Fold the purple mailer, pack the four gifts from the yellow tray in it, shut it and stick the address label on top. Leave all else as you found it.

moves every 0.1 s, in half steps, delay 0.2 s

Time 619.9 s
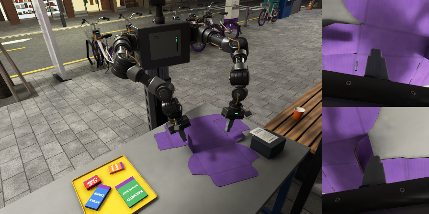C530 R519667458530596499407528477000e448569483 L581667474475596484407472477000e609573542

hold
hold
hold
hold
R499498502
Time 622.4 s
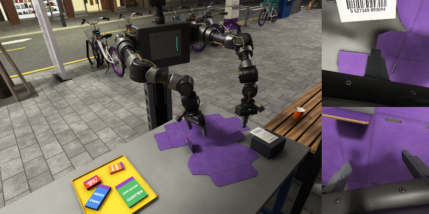C530 R540674475522597504449508586100e470585490 L606673482494599489404492474000e612574544

R502544501512536502500 L504534501502500491500
R498530499504518501500 L500526500502500494500
R500520500 L498520499501500496500
R500518500 L497520500501498496500
R500518500500500500500 L494514498
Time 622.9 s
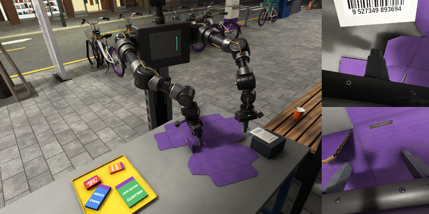C530 R540684475522597506474500596100e473593494 L607681483501600491403499474000e608579542

R500520500 L487506494
L485496493499500502500
L482486493499500504500
L479478490498502509500
L475470489497502513500
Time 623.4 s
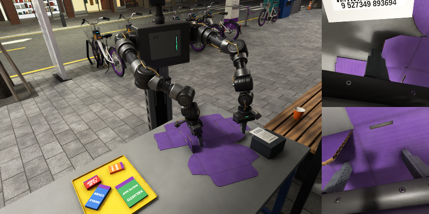C530 R540685475522597506474500596100e474593494 L605681482501600490404499473000e607580541

L466466487496502517500
L459466486495500519500
L452470483496500520500
L443474481495500522500
L440482478495500522500
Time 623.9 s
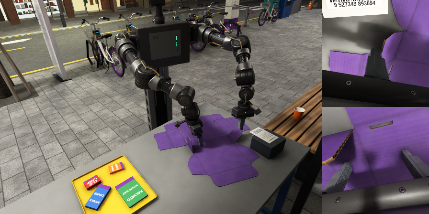C530 R540685475522597506474500596100e474593494 L596673480488598487405485474000e611575543

L440492478495500522500
L439504480495500519500
L441518479
L446528480498500506500
L452536483
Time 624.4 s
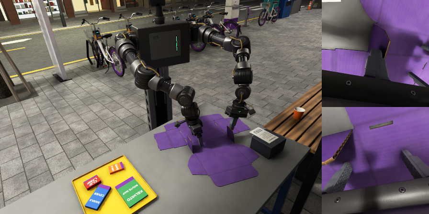C530 R540685475522597506474500596100e474593494 L582672476475595483407471475000e610577543

L462542486
L471544488
L479544490
L485538493
L492528494
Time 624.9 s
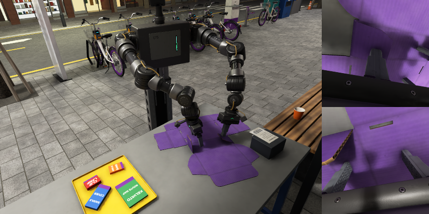C530 R540685475522597506474500596100e474593494 L574681474474595483408471475000e602585540

L498516496
L501500498
L507480501
L520458504
L540444508
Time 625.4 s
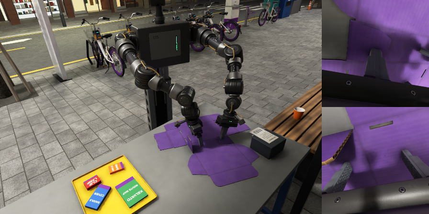C530 R540685475522597506474500597100e474593494 L574680474474595483408471475000e601586539

L558448512501500498500
L565464516
L557460514503500497500e534458518
L543434511e533438520
L523428504e524440512
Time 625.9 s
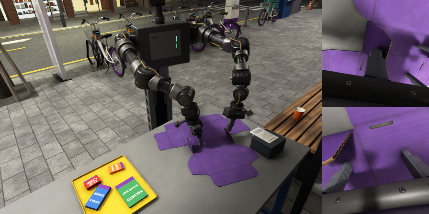C530 R540685475522597506474500597100e474593494 L586668477476596484407472475000e611576544

L510456501e512470510
Le502492504
hold
hold
hold
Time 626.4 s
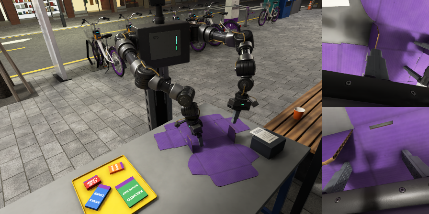C530 R540685475522597506474500597100e474593494 L588660478476596484407473475000e615569545

hold
L503506497
L504508493
hold
hold
hold
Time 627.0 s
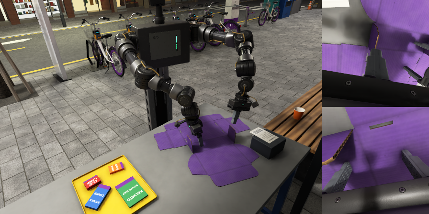C530 R540685475522597506474500597100e474593494 L588661477476596484407473475000e614569545

L476498532506476502500
L447494565513452503500
L430496590516438503500
L430506590516436503500
L428522588516434503500e516524516
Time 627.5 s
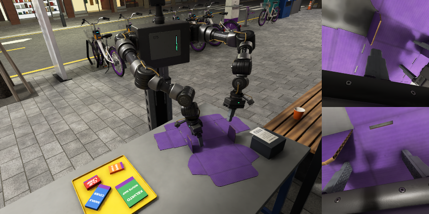C530 R540685475522597506474500597100e474593494 L579660490480597484419474447000e620570550

L429534587517434504500
L431540585519434503500
L432544587519434503500
L431544585517434504500
L433544585517436504500
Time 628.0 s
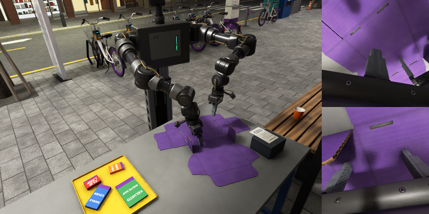C530 R540685475522597506474500597100e474593494 L562668512486598488460483410000e621578551

L433544585517434504500e467544483
L435546584519434503500
L439552585519434503500
L447556578516438503500
L467542551512458502500
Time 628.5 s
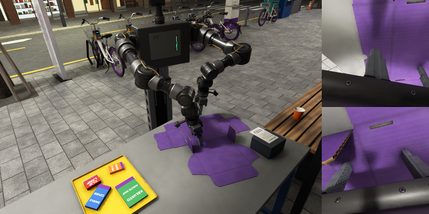C530 R540685475522597506474500597100e474593494 L548677531488599494507495400000e613590548

L486520520
L497504500502496501500
hold
hold
L504510495
L504518493
